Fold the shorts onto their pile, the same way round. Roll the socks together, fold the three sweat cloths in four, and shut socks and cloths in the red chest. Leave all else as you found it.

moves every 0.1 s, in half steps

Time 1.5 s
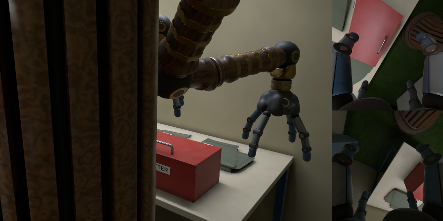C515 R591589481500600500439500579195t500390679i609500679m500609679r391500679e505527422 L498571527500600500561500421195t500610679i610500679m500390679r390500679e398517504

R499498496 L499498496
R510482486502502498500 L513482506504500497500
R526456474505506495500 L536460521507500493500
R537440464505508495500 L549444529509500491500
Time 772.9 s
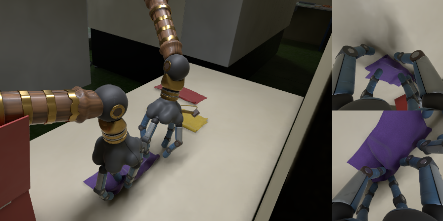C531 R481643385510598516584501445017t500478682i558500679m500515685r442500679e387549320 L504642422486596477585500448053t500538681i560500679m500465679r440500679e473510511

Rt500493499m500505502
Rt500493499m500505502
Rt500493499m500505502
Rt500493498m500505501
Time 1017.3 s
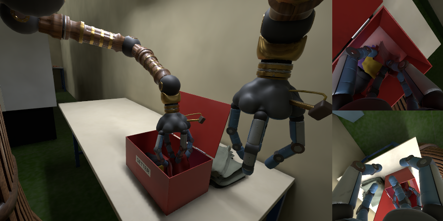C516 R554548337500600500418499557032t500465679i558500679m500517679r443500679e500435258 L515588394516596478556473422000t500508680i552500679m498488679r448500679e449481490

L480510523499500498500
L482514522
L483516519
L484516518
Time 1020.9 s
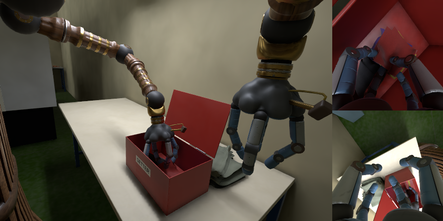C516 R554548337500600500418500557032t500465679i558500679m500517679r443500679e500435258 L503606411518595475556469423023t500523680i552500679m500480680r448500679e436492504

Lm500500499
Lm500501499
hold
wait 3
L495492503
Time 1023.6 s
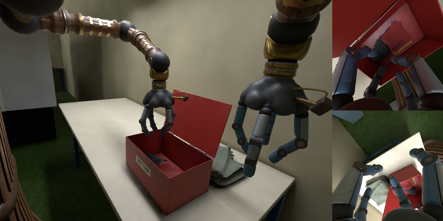C516 R562547344499600500423499564033t500470679i613500678m500522679r386500678e505436263 L495569419504600496568494427027t500527679i552500679m500480679r448500679e441461504

R563490559499520498500t500503498i551500478m500496497r449500478e559514556 L458468557505472506500
R562490557500520500500t500504500i517500487m500502500r484500487e559518559 L457468554505470506500
R560490553500518500500t500503501e554516559 L456470552505470506500
R555490547501516497500t500502501e544512552 L458476551504468505500
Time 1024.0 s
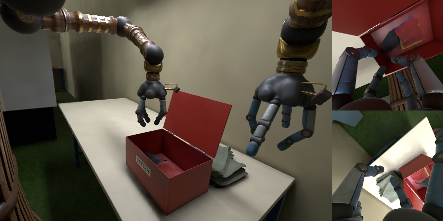C516 R576545356499600500433499574031t500473679i645500658m500523678r356500658e517438275 L486562432501600499583499444027t500527679i552500679m500480679r448500679e433454512

R548492541501516497500i501500499m500499500r498500499 L460482552501466502500
R544492541499514498500t500505497i496500503m500492496r501500502 L463484553501466502500
R544492541499514498500t500509495i493500506m500486493r506500505 L464486555501464502500
R546494540501514497500i492500506r507500506e533510551 L463486553501464502500
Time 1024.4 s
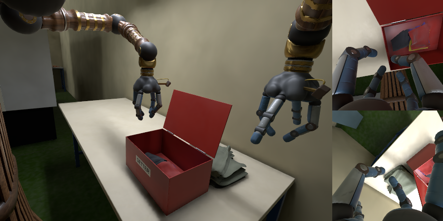C516 R587544365499600500442499582016t500479675i641500661m500515674r358500661e525441285 L478559443500600500595500469027t500527679i552500679m500480679r448500679e423450521

R546494540501514497500i492500506r508500506 L460486552500464500500
R544492541499514498500t500501500i492500506m500498499r508500506 L462486551500464500500
R543492540499514498500t500494505i507500495m500514507r494500495 L462486551501464502500
R545492539501514497500i511500492e529514557 L463486553501464502500
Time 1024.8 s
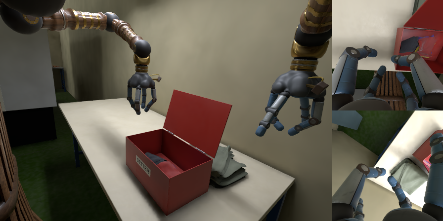C516 R598543374499600500452499588018t500478677i639500664m500516675r361500663e531443296 L470556455500600500600500497027t500527679i552500679m500480679r448500679e411446529

R542494538501514497500e526512556 L466486549500468500500
R524494524 L476490529500480500500
R503498507499502498500i501500499
hold
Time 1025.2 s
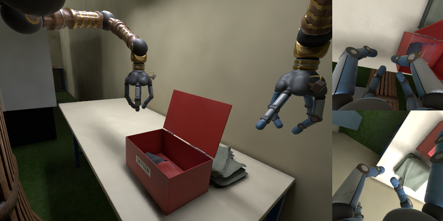C516 R603543379500600500456500590029t500475679i646500658m500524679r355500658e534445303 L467555460500600500600500509027t500527679i552500679m500480679r448500679e403444532

hold
hold
hold
R495494503 L495500504
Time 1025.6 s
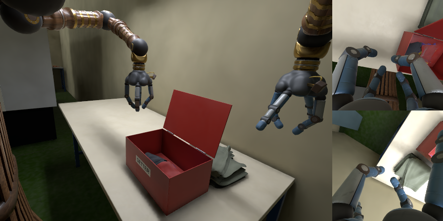C516 R603543378500600500456500590030t500475679i646500658m500525679r355500658e534444303 L467555460500600500600500509027t500527679i552500679m500480679r448500679e403444532

R495494504
hold
L497500499
hold
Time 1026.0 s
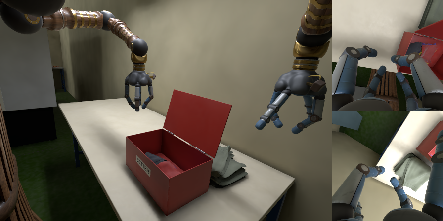C516 R603542379500600500456500590030t500475679i646500658m500525679r355500658e534444303 L467555460500600500600500509027t500527679i552500679m500480679r448500679e403444532

hold
R503500525500508500500 L497494512500490500500t500498500i569500495m500495500r432500495
R512504550500516500500 L497492526500478500500i587500485r413500484
R515506564500518500500 L497492532500476500500
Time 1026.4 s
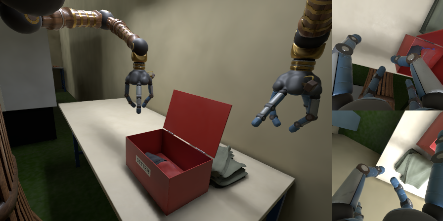C516 R605543385500600500463500593030t500475679i646500658m500525679r355500658e536446308 L467554464500600500598500519029t500525679i620500675m500477679r381500675e401443533

R516506561500518500500e521514568 L497490532500476500500i535500483r459500479
R515506559499518498500 L496490529500476500500i512500491r483500487
R516504557499518498500 L495490527500474500500i507500494
R514504558501516497500 L497490526500474500500i507500493
